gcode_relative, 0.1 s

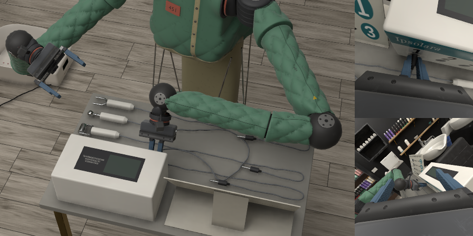R 717 -111 330, 20 97 -12, 88 -23 -42, 110. L 700 158 63, 59 13 -80, 21 -98 0, 14. Camera 1683 736 1595, -58 -29 -76, -44 90 -1

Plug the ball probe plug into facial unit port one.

T1 G91 G1 X-0.5 Y0.1 Z0.3
T2 G91 G1 X-0.3 Y0.1 Z0.3 A0.0 B0.0 C0.0 S26.8
